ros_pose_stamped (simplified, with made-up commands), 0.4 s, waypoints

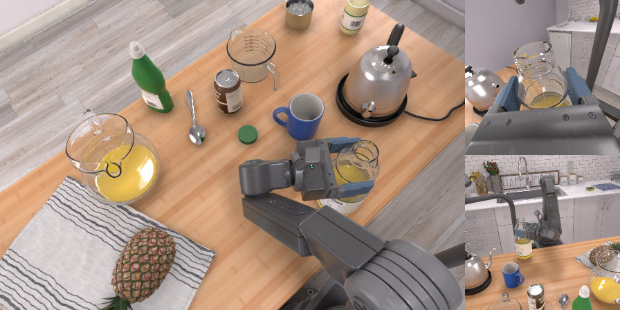R 190 -212 196, -65 -76 0, -76 65 -1, 74. Camera 146 100 762, 35 -28 -89, -72 -69 -7
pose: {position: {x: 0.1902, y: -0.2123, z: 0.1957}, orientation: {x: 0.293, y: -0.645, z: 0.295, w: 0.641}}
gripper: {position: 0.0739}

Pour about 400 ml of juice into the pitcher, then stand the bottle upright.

pose: {position: {x: 0.2487, y: -0.1778, z: 0.2418}, orientation: {x: 0.360, y: -0.608, z: 0.356, w: 0.612}}
gripper: {position: 0.0639}
